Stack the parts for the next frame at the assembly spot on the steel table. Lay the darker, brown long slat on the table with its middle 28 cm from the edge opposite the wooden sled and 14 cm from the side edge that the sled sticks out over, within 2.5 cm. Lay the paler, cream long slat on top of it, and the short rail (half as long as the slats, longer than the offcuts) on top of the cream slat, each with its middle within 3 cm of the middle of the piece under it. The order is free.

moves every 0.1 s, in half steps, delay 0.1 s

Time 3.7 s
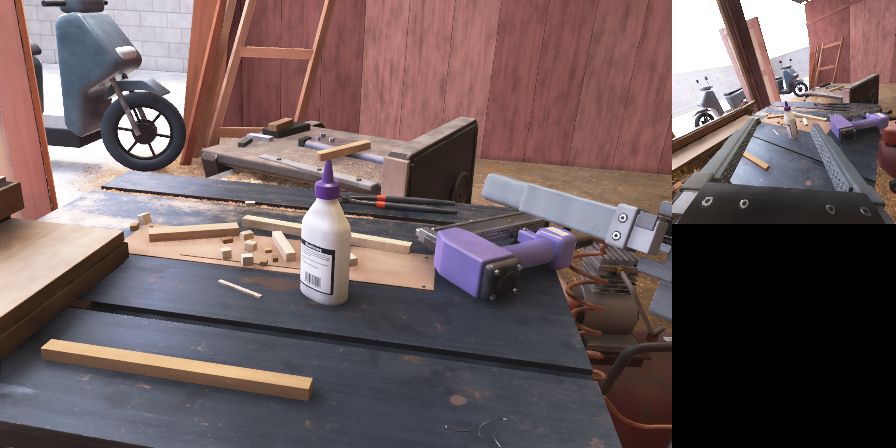C521 R535534351451507587584531545080e606460326

hold
R498502500
R492504501498498500500
R479508504496496500500
R465514506494494499500e494504501
R449520506492490499500e492508499
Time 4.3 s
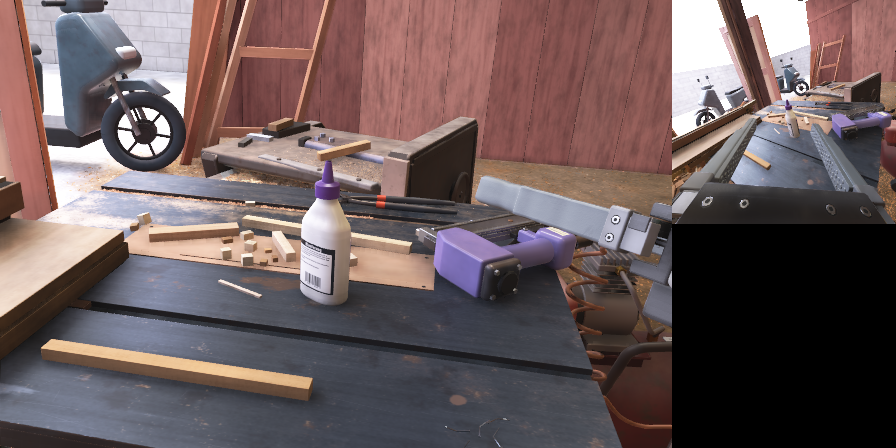C521 R534534351450508586583532546080e605460327

R435526506488486497500e490510501
R423528507486482496500e486510502
R410530507484480496500e483512504
R401532506484476496500e481514504
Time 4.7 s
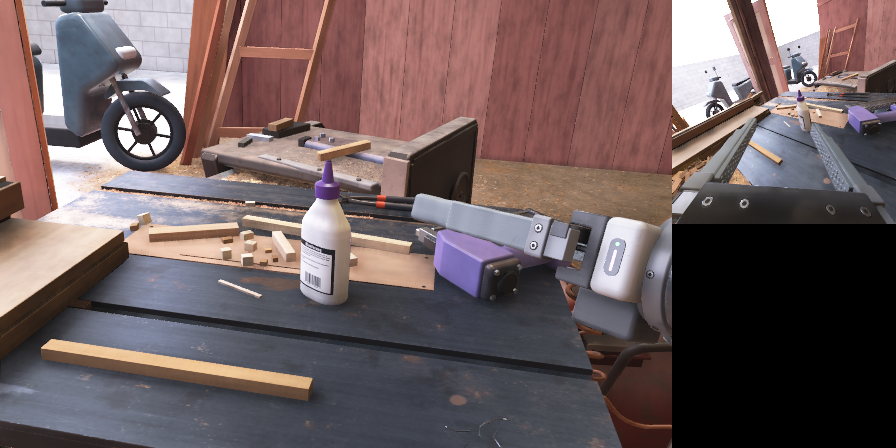C521 R522539353443515581580534550080e603462327

R392532507485472494500e479516506
R387530504485470490500e477516505
R385528504485466488500e477516507
R387526500486464486500e475516509
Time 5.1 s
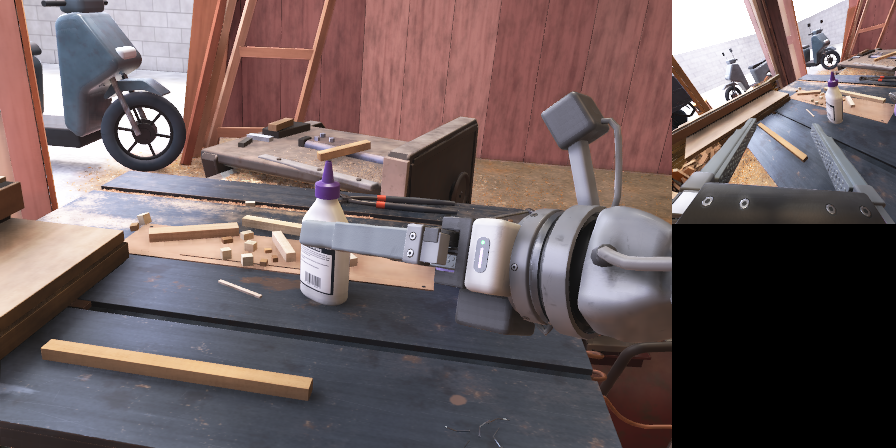C521 R501545354431525568572536559080e599465328

R393524501488462484500e475518509
R399522500490460483500e475518509
R409522501492460479500e474518511
R421522504495460475500e474522511
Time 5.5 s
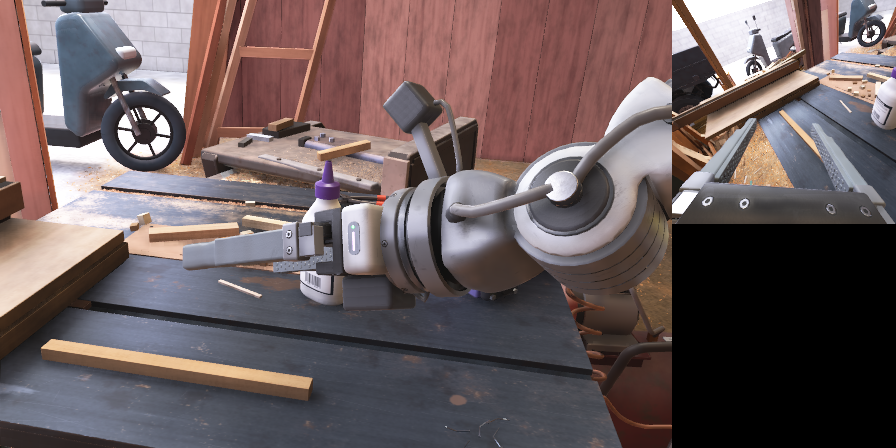C521 R480550354420537547559535573080e594469329

R435522504497460473500e474522511
R452522510500462470500e476520511
R466522514502466468500e476520511
R480522518502468466500e476522511
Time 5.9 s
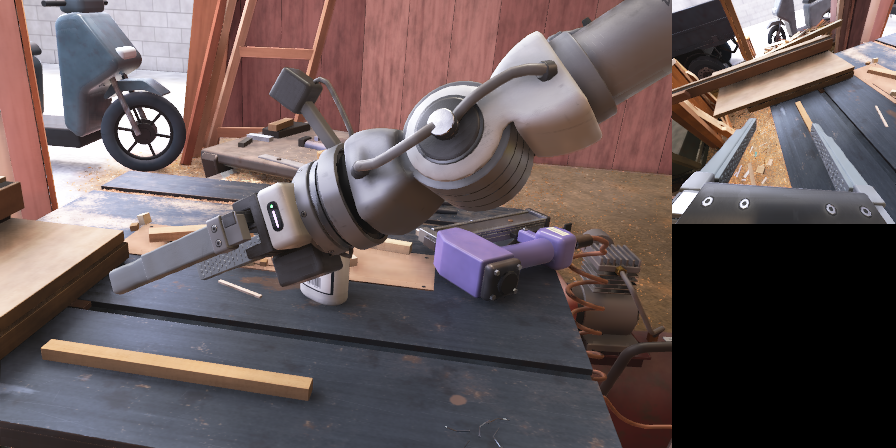C521 R466554356419552525544527586080e588473332

R492520519504470466500e478522511
R503518523504474464500e478520513
R514518530506478465500e478516515
R524514533506480466500e482512514
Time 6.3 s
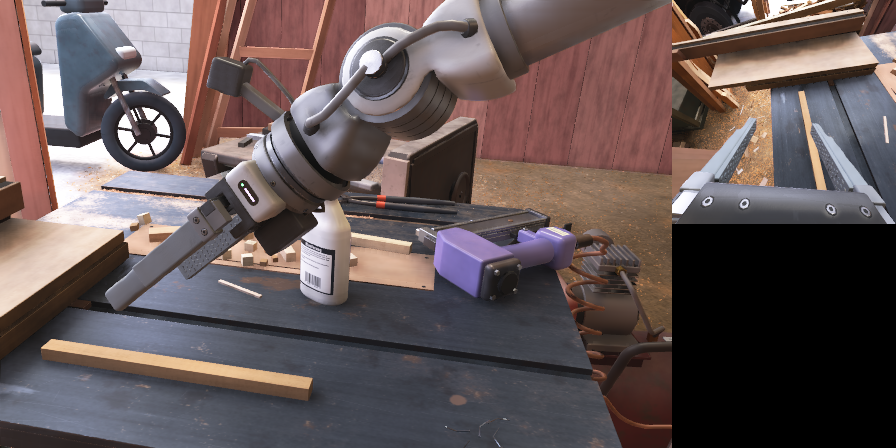C521 R464558360429570511531516594080e584477334

R528512532506484468500e484512512
R530508532506488470500e487510510
R529506530505490474500e487512508
R529504528503492476500e489510509
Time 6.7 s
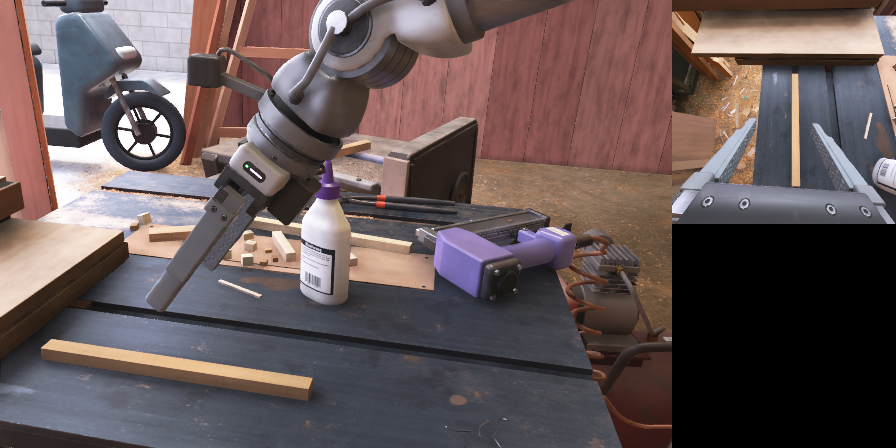C521 R469561366445583508522506597080e581480337

R524502521502494480500e491506509
R518500516502496486500e493506505
R513500510503498492500
R507500505
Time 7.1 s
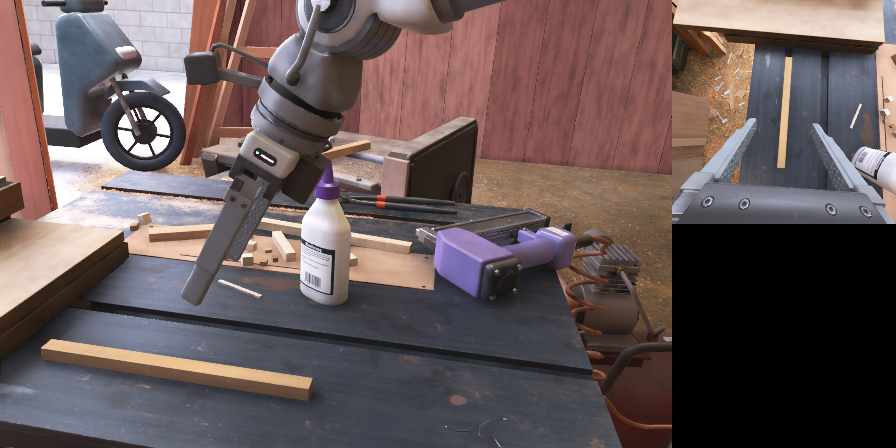C521 R474561371457590507518501598080e579481338

R502500500500500498500
R500500502
hold
hold
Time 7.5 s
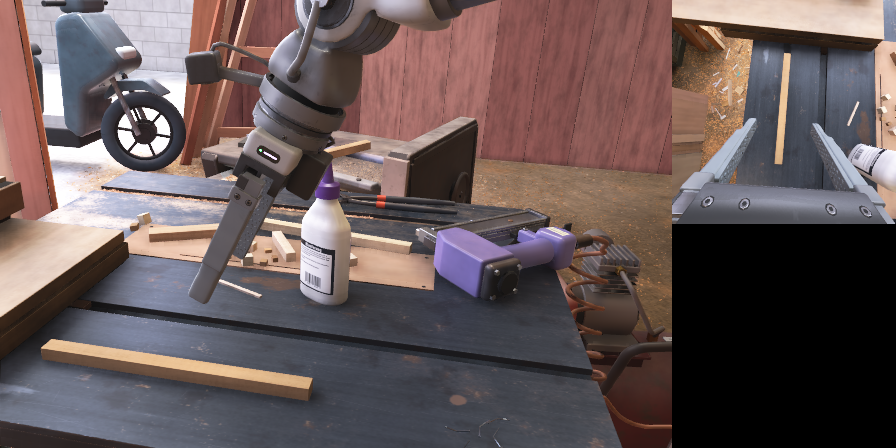C521 R475561371458591507518500598080e579481338

R490522499500500500460
R480546500
R469574502
R463586506
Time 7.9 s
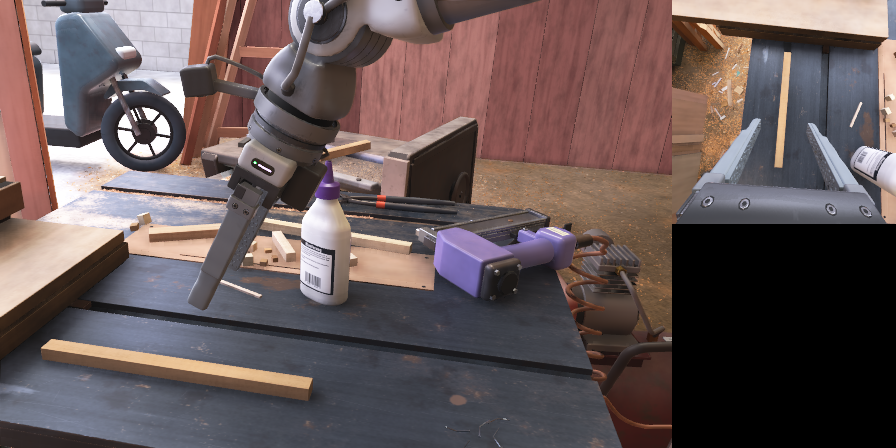C521 R473565371458591507518500598060e577484339

R465580504
R473560503
R486530502
hold
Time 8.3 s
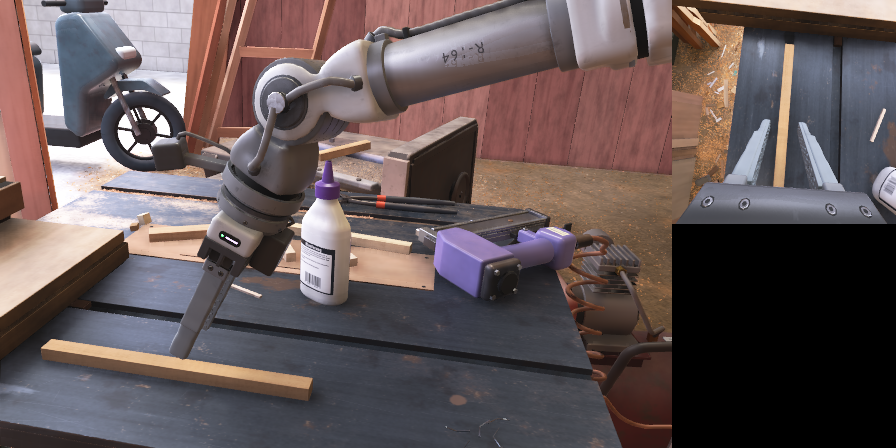C521 R467580372459591508518500598040e571496345

hold
hold
hold
R492518501500498500500
R486534502
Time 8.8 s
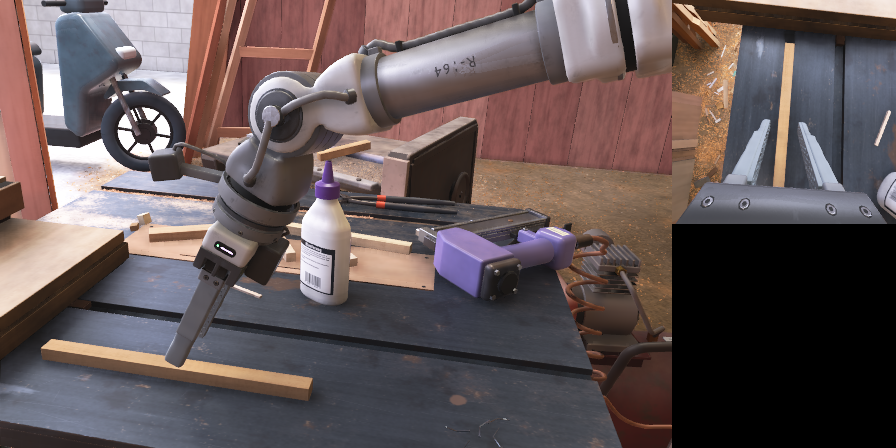C521 R466581372458591507518500598040e570497345

R483540504
R486530502
R492516501
hold
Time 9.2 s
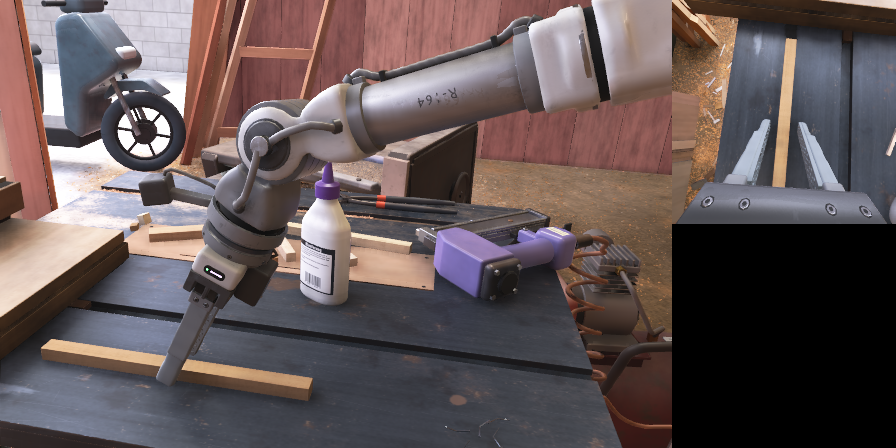C521 R463588373458591507517500599040e568502349

R500500500
hold
hold
R500500500500500500460
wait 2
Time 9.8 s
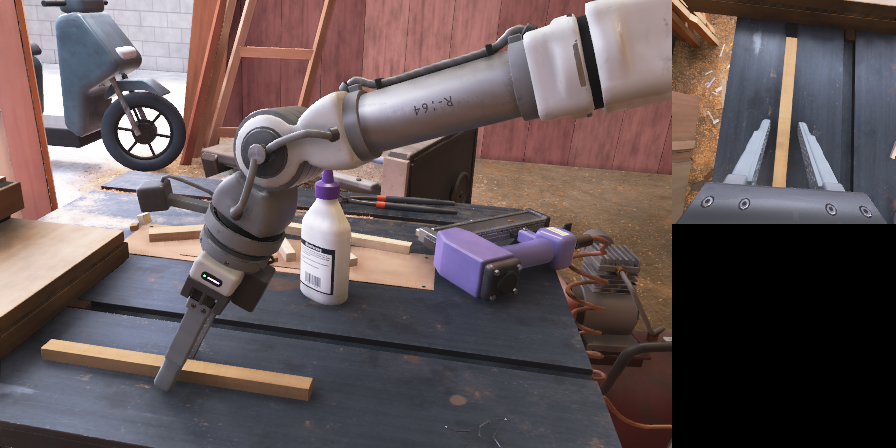C521 R463588373458591507517500599040e568502349

hold
hold
hold
R502490500
R508472501
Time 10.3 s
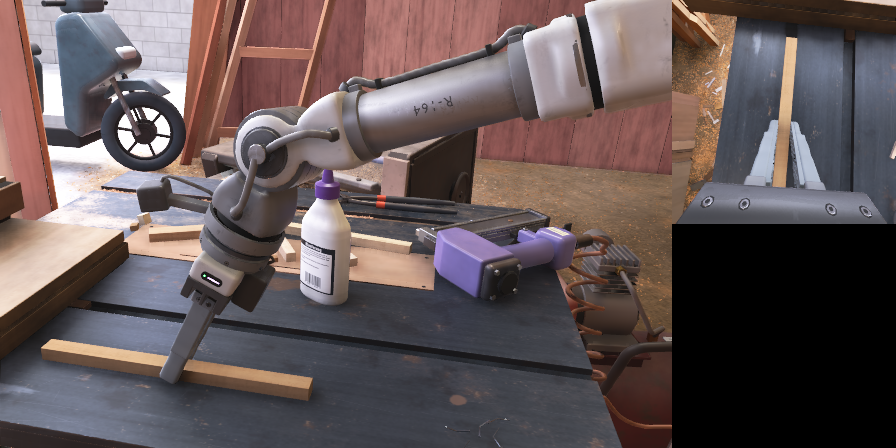C521 R463589373458591507517500599017e568503349

R528460503
R559464509
R587478511e549438442
R605492515e553444442
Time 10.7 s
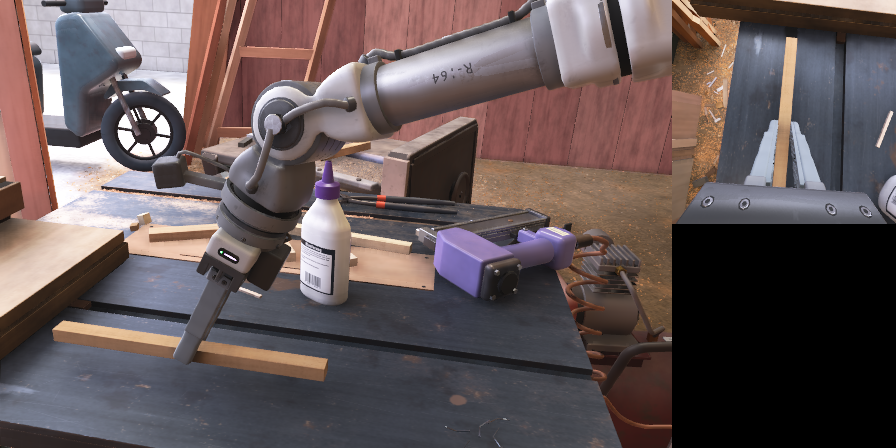C521 R468583374458591507517500599017e571495345

R607506515
R605512517
R589514513
R567516510
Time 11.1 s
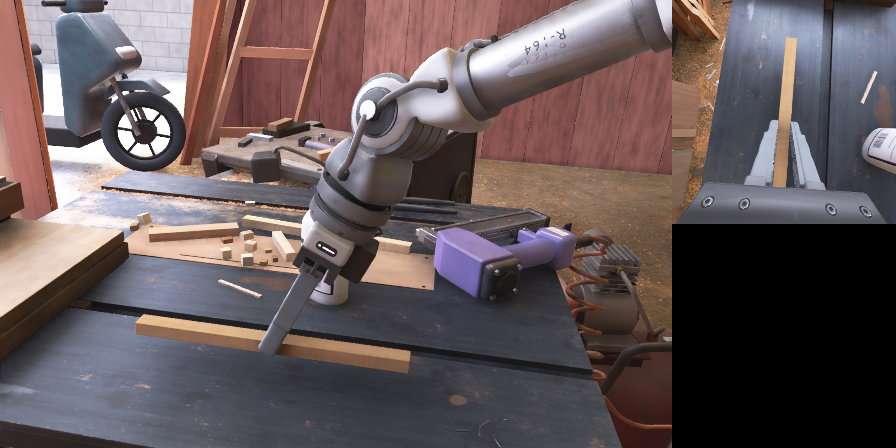C521 R488582377458590507517500599017e581484335

R539512507
hold
R504502502
hold
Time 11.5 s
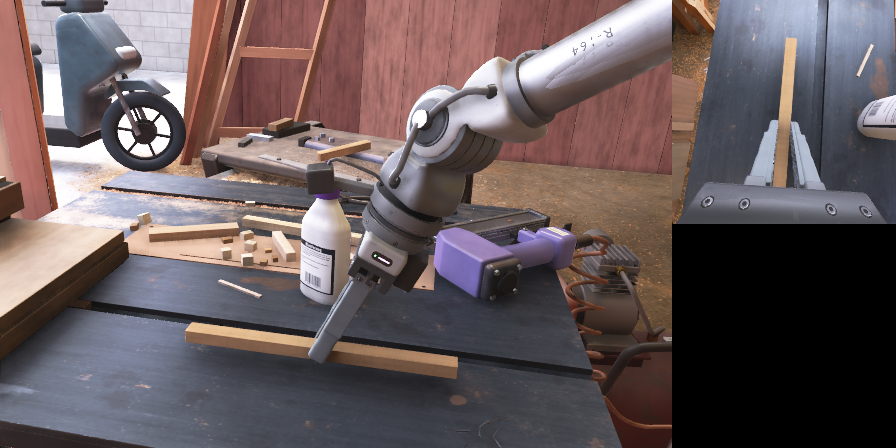C521 R498585378458591507517500599017e584481333

R500500500
hold
R500502500
R498512500
R498520500
R498520500
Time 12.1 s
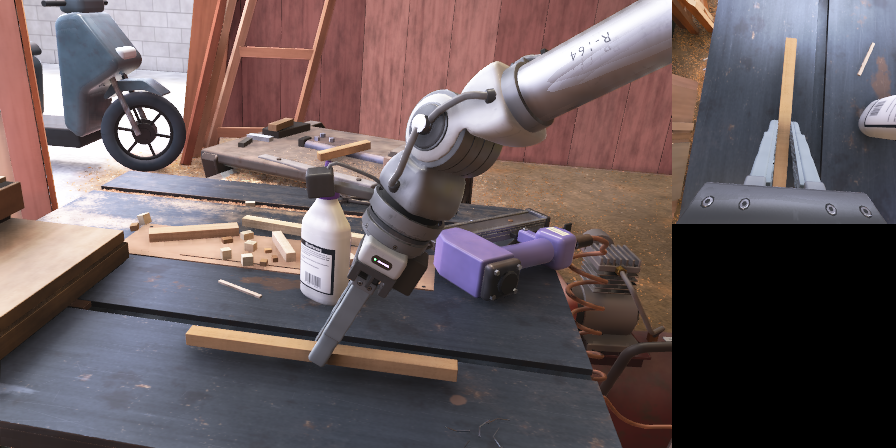C521 R498586378458591507517500599017e584482333

R500514500
R500508500
R502504500500502500515
R502502500
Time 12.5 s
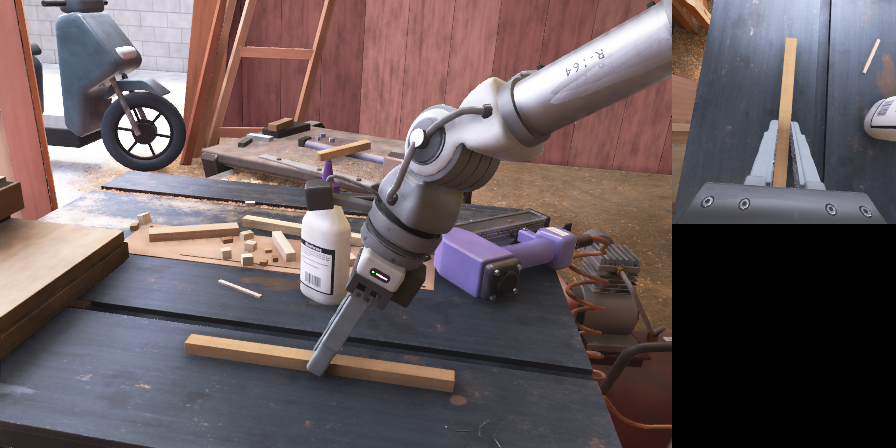C521 R498588378458590507517500599017e583484333

hold
hold
hold
hold
R500478500e507494495
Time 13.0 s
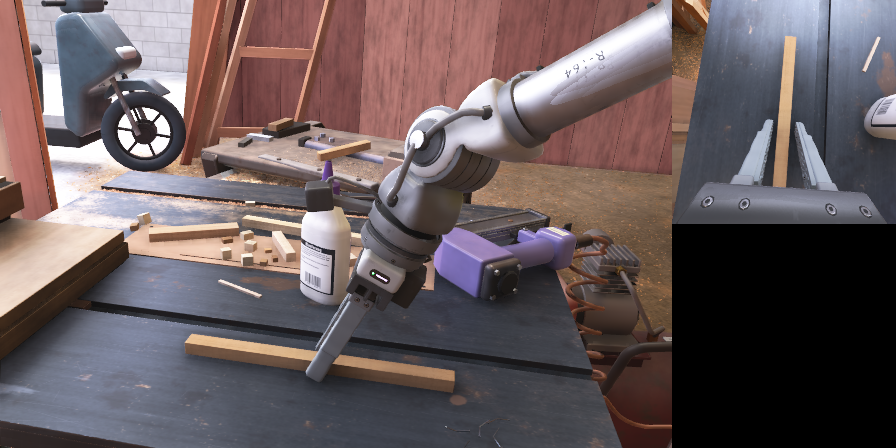C521 R498589378458591508518500598032e583484333

R502454502
R511426511
R523416527
R544432550500502500500
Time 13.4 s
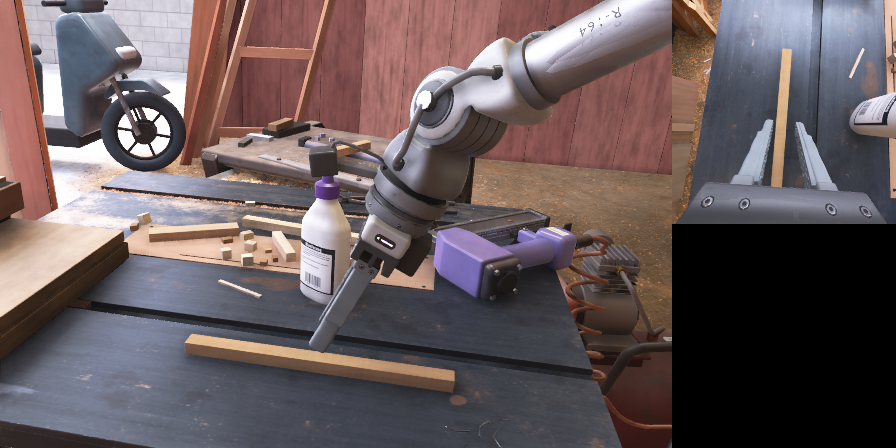C521 R499579380458591507518500598032e585479332

R562460572500504500500e511454511
R570486587500506498500e498472516
R569496593500506498500e487484521
R561502598500506498500e474492531
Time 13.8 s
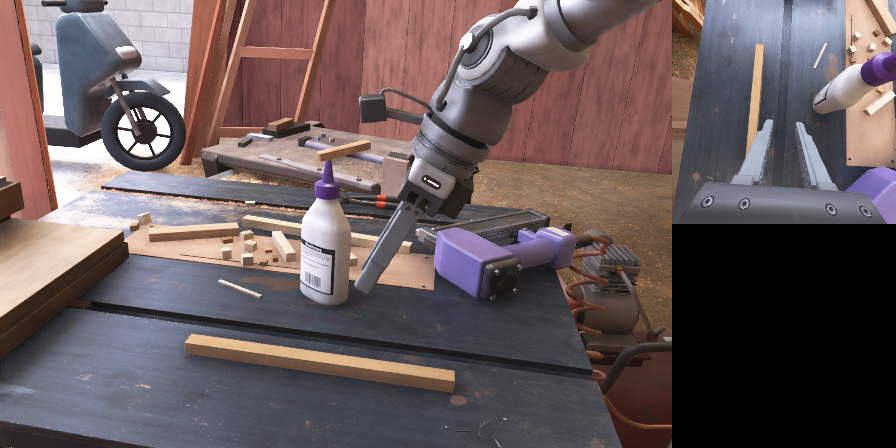C521 R511571394459591509521500598032e587469335

R548504603500506498500e463502538
R527504610500508498500e449510552
R508502614500508500500e442516561
R484502613500506500500e439520571
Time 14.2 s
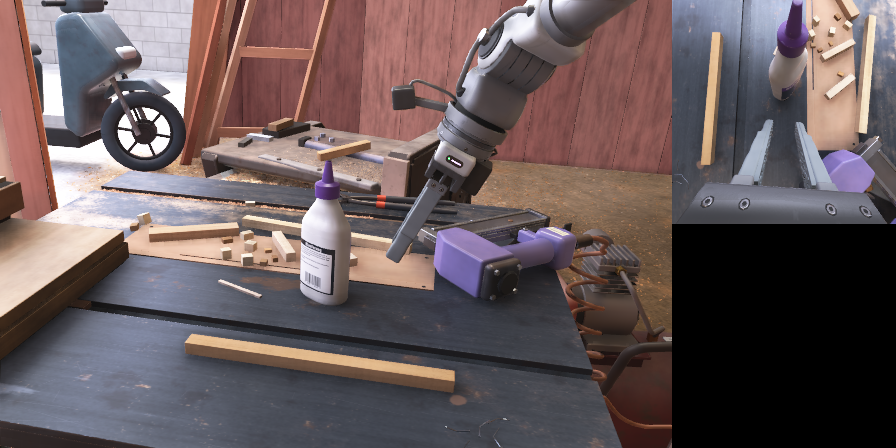C521 R519572414460591510525500597032e581469342

R467502609500506500500e440524577
R453502605500506498500e444528580
R443502600500506498500
R440508597500506500500
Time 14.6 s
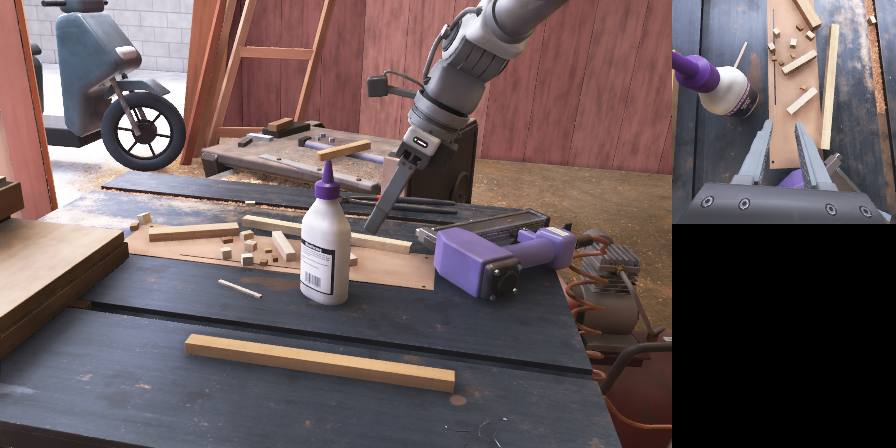C521 R512572436461591512529500596032e569473357

R440514595500506500500
R444524594
R449532584500504500500e468554579
R462538566
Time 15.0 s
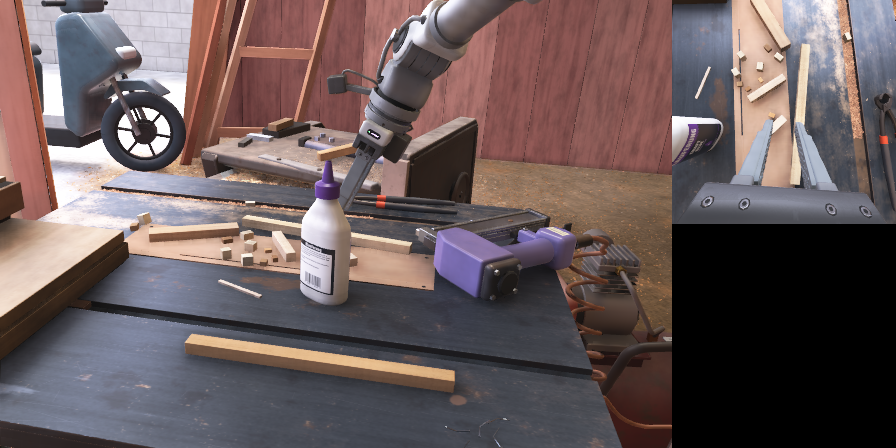C521 R501576454462592513532500595032e560480374

R477532541
R490520519
hold
hold
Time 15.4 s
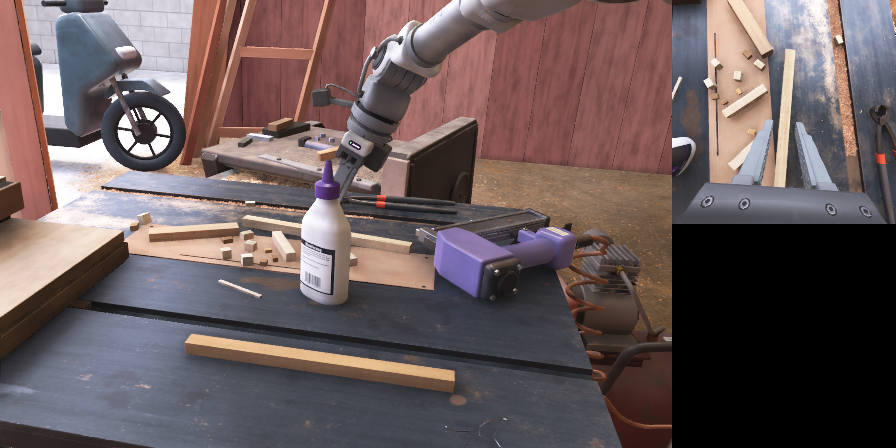C521 R497581462462592513533500594032e557488384

R500498500
hold
hold
R494516503
R487534505
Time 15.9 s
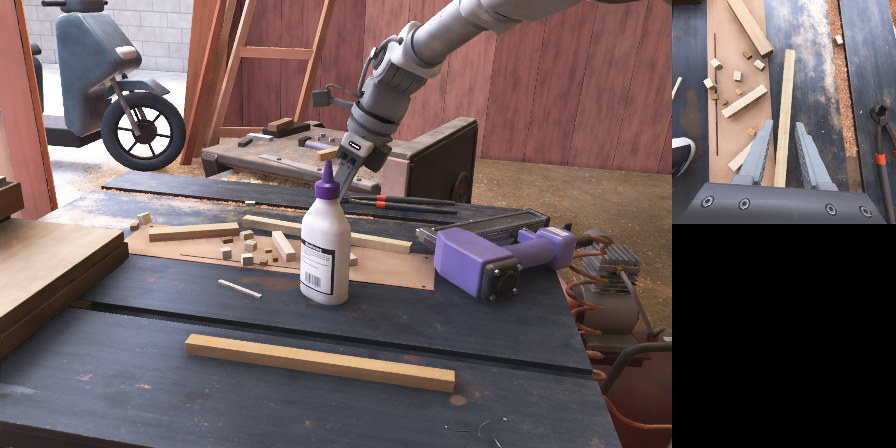C521 R496581462462591513533500594032e557488384

R487540506500498500500
R489530505
R494516503
hold
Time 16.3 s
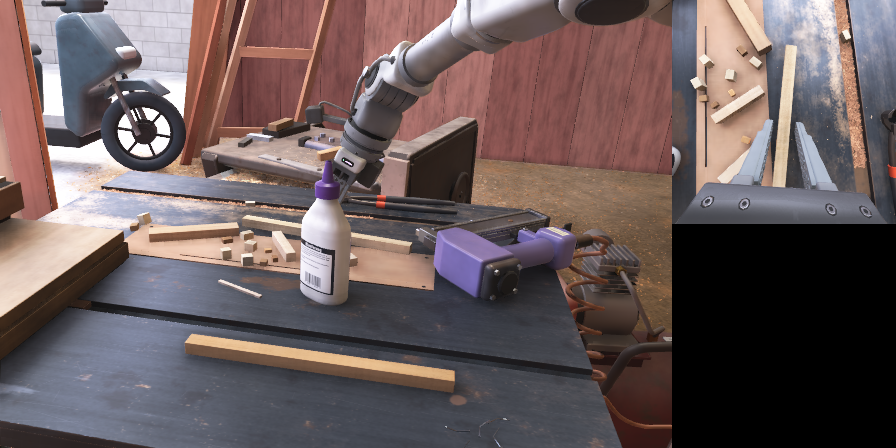C521 R494588463462591513532500595032e556493387

hold
hold
R500500500500500500468
hold
hold
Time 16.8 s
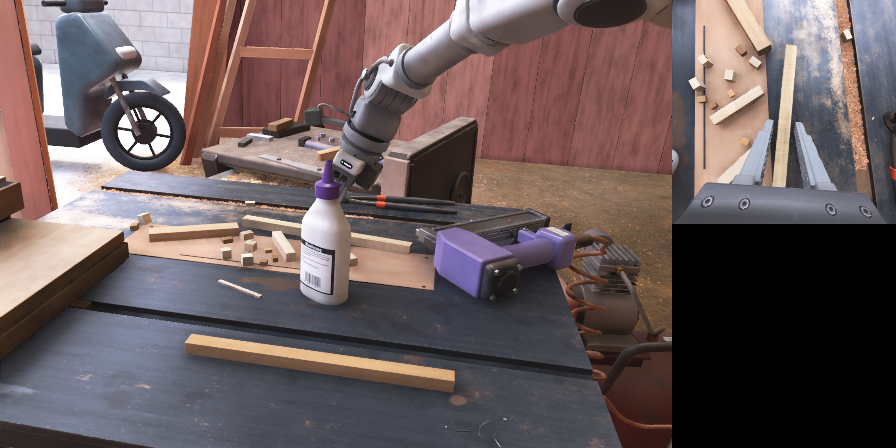C521 R494588463462591513532500595023e556493387

hold
R500488498
R500466496
R499434488
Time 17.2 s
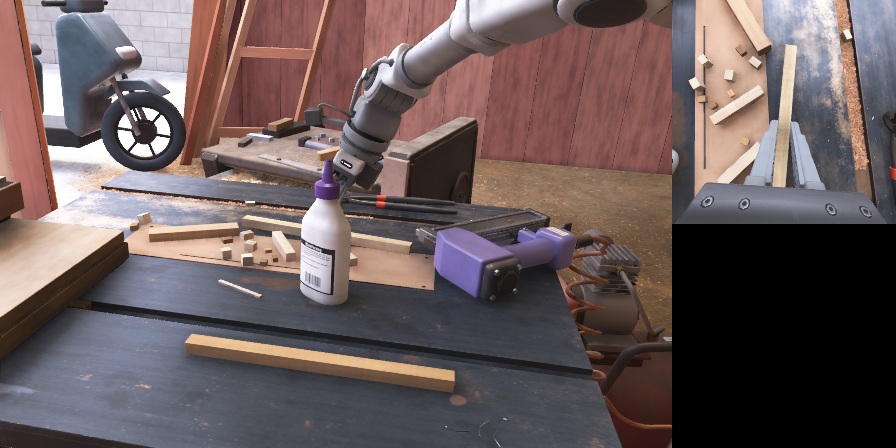C521 R494588463462591513532500595017e556493387

R501406478e512448465
R500392464500498500500
R500390450500496500500
R500396436
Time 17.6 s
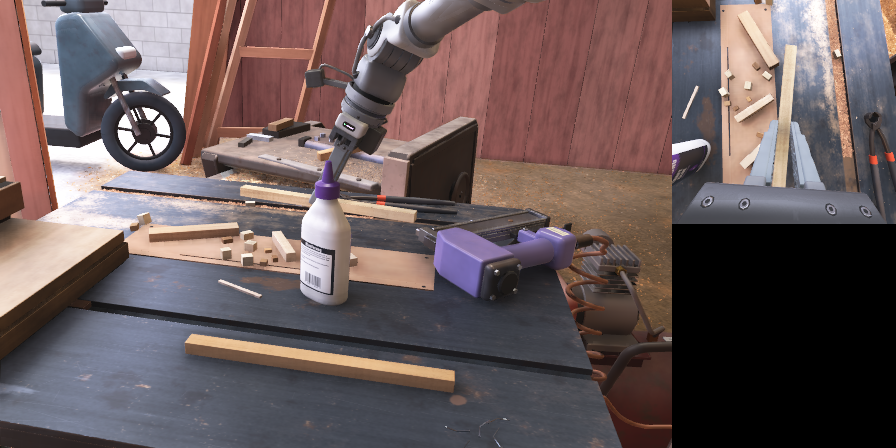C521 R494571459461591513532500595017e558483381

R501402426500496500500
R502408420500496500500
R500410415500496500500e542452433
R501418411500496500500e544460433
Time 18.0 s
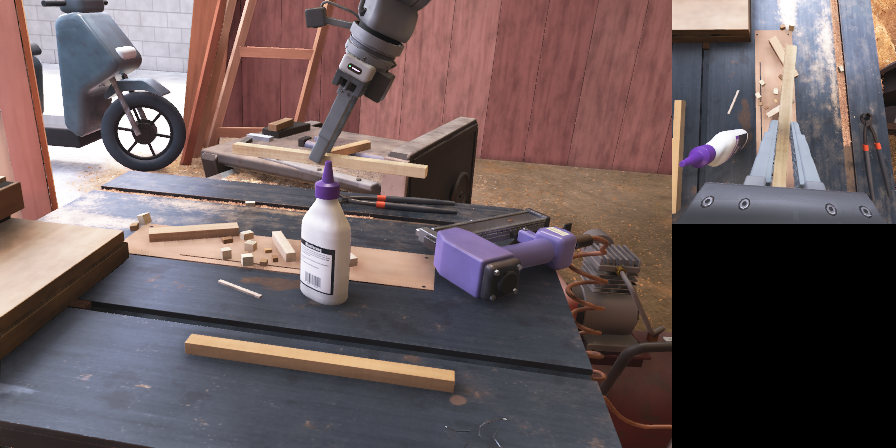C521 R494552445461591512529500596017e565470369

R500424403500494500500e546464433
R501436395500494500500e550468434
R501452389500494500500e553478432
R502476383e551490432
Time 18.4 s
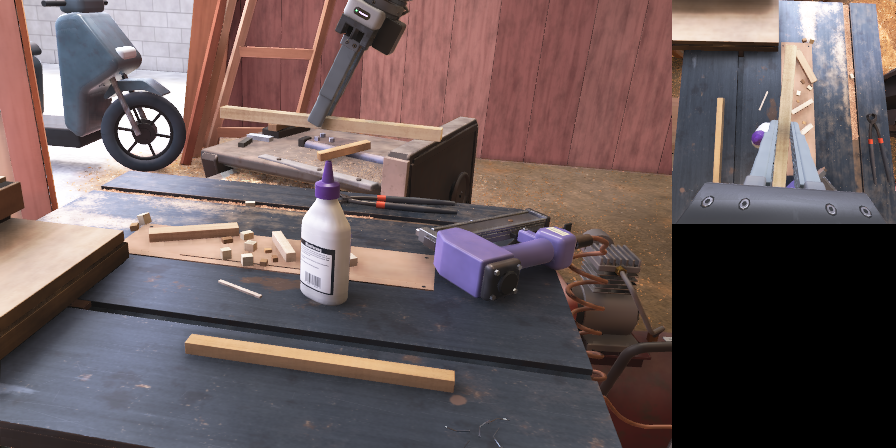C521 R494536427460591511526500597017e574463356

R502500381500496500500e546504433
R502530387500494500500e540516438
R500558399500494500500e529530445
R500582415
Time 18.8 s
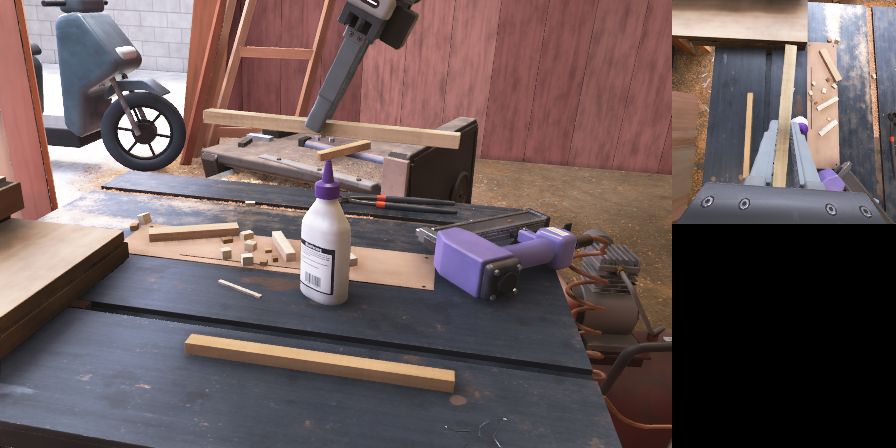C521 R495535404460591510523500597017e584463343

R501600430500496500500
R501610444500496500500
R502614452500494500500e497554477
R501614456e494562479
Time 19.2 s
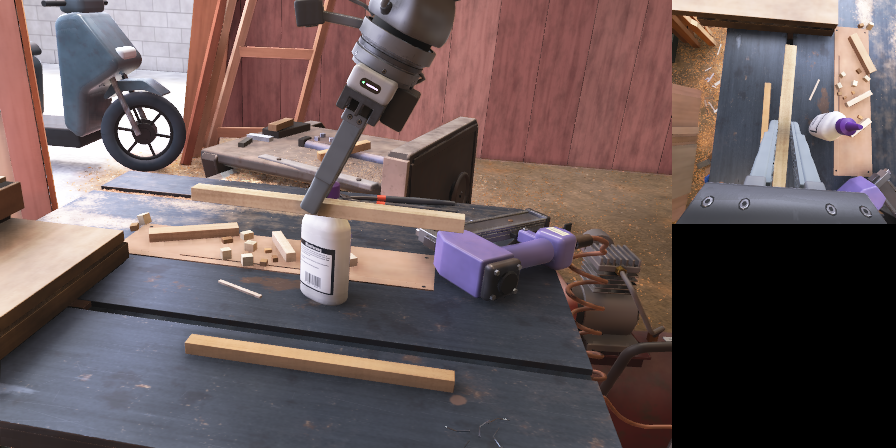C521 R495554389459591508520500598017e586471335

R501612458500496500500e494564481
R501598462e494556487
R501574472e495544491
R500544482
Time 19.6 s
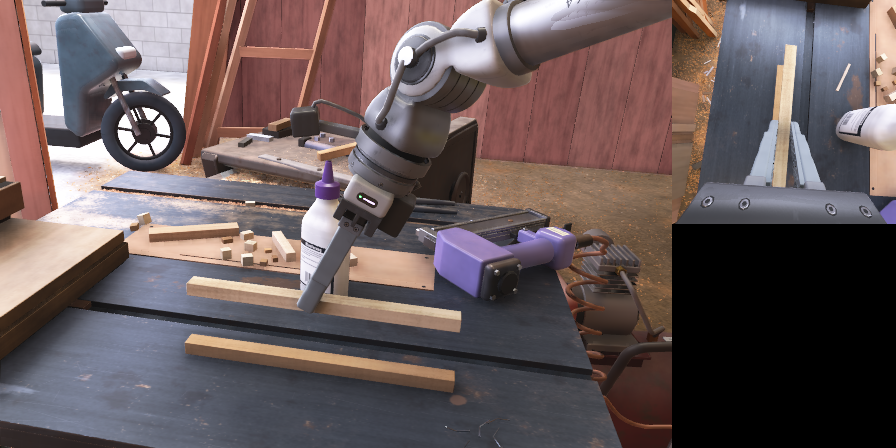C521 R495575381459591508518500598017e585483331

R501520492
hold
hold
hold
